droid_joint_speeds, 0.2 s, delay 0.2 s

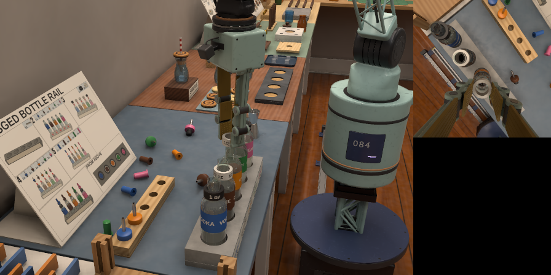R joints 26 35 85 0 60 -161, 786 -364 216, 0 0 -100, -71 -71 0, 39. Torso joints 21. Base. Camera 1703 -175 665, -87 -23 -44, -26 97 0

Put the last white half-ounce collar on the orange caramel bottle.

[0.00, 0.02, 0.02, 0.00, -0.05, 0.00, 0.84, 0.000, 0.000, 0.000, 0.00]
